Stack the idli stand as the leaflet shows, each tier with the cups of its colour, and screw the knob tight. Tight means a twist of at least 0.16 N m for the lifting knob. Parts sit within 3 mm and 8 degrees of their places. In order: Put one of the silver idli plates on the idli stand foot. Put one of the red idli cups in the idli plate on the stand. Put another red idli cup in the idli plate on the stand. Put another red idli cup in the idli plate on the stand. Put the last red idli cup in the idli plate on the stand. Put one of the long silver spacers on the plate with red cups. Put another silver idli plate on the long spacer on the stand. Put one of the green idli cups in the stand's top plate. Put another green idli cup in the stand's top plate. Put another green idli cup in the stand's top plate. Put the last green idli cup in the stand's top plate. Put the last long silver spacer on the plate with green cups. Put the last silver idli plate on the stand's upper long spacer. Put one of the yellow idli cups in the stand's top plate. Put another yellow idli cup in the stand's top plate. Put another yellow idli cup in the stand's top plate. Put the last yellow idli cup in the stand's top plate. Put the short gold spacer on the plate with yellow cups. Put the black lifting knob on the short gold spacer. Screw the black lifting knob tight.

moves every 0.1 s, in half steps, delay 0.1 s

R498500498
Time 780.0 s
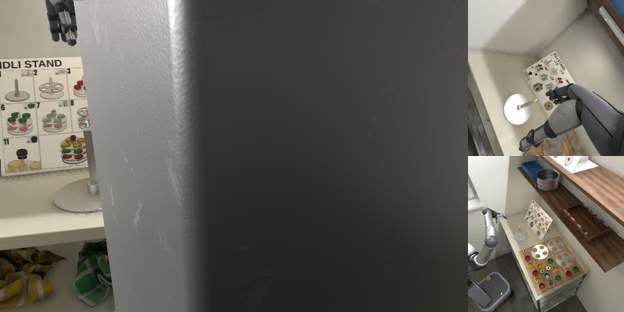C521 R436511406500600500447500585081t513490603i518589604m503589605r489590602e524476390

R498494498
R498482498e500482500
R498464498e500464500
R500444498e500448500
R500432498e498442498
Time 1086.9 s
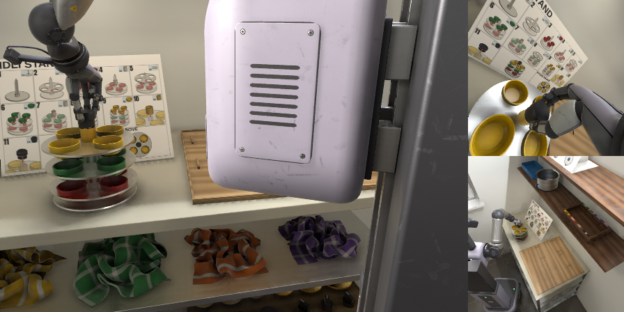C521 R425551444500600500522500598032t513516605i521560605m506559605r491536547e477459409

hold
hold
hold
Rt505531490i497485496m499486495
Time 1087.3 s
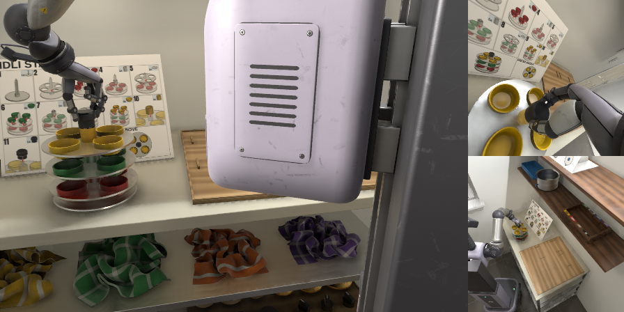C521 R425551444500600500556500583032t514516605i521560605m506560605r491536547e472464409

Rt504527492i497486497m499488496
Rt504530490i497485496m499486495
Rt504533488i497482495m500485494
Rt504536486i497480494m500483493
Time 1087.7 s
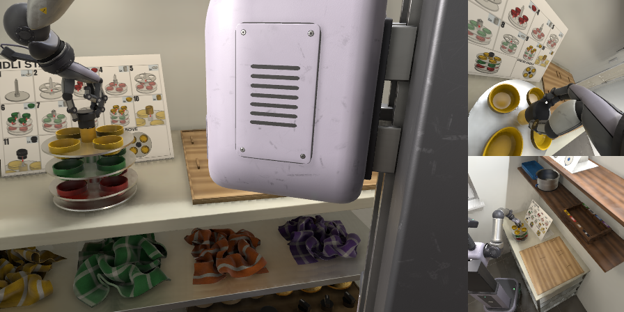C521 R425551444500600500556500583032t514516605i520561606m505560606r491536547e472464409

Rt503530491i498484496m500486495
R496498499t501512498i499494499m500495499
Rt500499500i500501500m500501500
R496496499t500498500i500502500m500502500
R496498499500494500500t500497500i500503500m500503500
R498498500500460500500t501497500i500504500m500503500
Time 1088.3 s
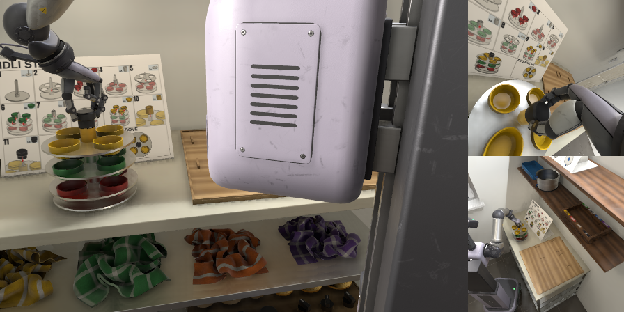C521 R425551444500600500556500583036t514514605i520563606m505562606r491536547e472464409

R500498500500414500500t500491499i500510499m500510499r500499503
R502498498500378500500t499493499i500508499m500510499r500498505e561444502
R503496496500360500500t499496500i500504500m500506500r500498506
R503496495500354500500r500499505
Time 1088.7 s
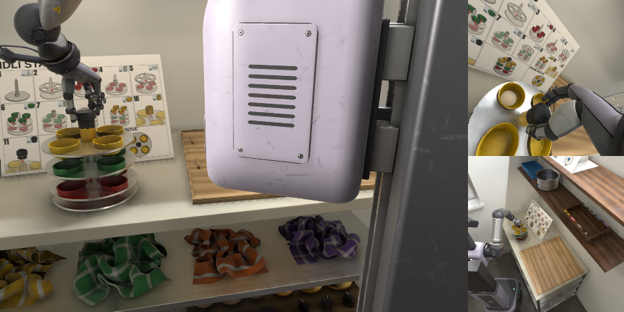C521 R424551445500600500523500597052t514507604i520571605m505571605r491535550e477460409

R501498494500354500500e573462530
R501500494500354500500t499501500r500500502
R501500494498354500500
R501500494498354500500
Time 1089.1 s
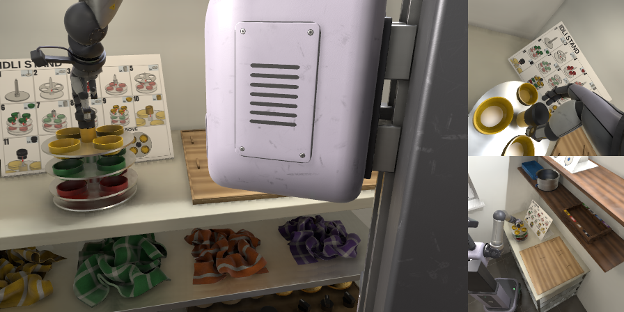C521 R424551445500600501446499584054t513506604i520572606m505573606r491534555e488453413

R501498496500352500500
R501498496500352502500
R501498496500352500500
R503500496500354500500e471542543
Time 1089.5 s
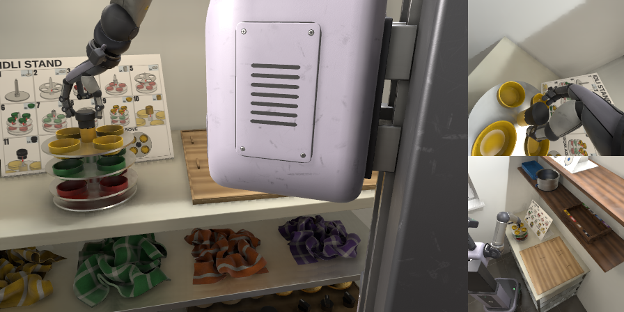C521 R424551444500600500401500517053t512507604i520572606m505573606r491534555e493453419

R504500499500354498500
R504500499500354498500
R502498498500354498500
R502498498500354498500e438580532
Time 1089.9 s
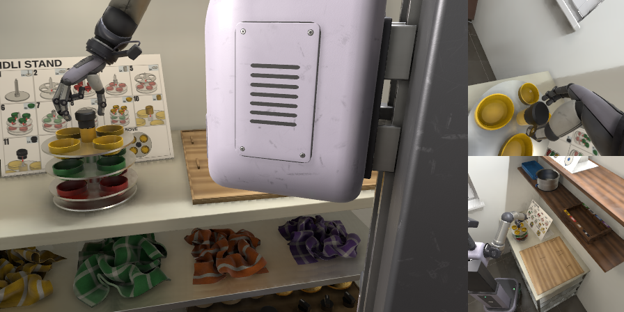C521 R424551444499600501420500439053t512507604i520572606m505573606r491534555e488461426

R502498498498360498500
R502500498498396498500
R502500498498440500500
hold
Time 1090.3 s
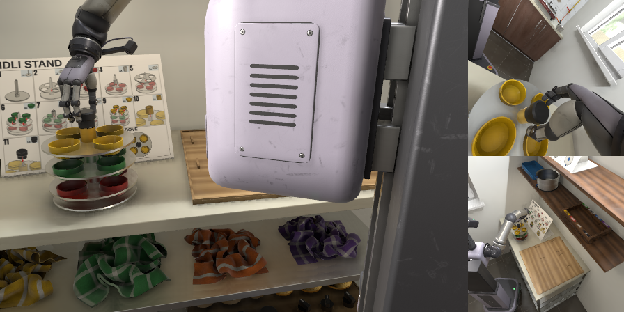C521 R424551444500600501485501401053t512507604i520572606m505573606r491534555e478473431

hold
R503496496
hold
Rt500508500i500493500m500492500
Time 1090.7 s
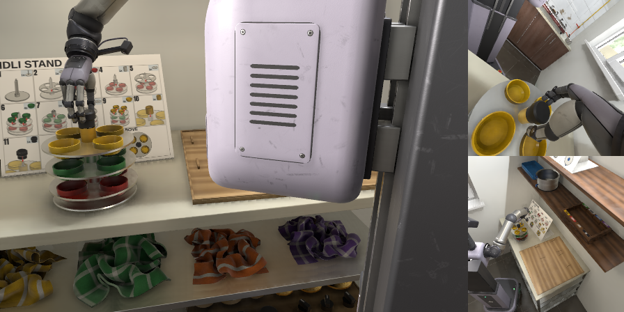C521 R424551444500600500496500400053t512507604i520572606m505573606r491534555e477475431

R501500496t500512500i500489500m500488500
Rt500512500i500489499m500488499
Rt500511500i500487499m500487499
R500500498500504500500t501503499i500497499m500498499
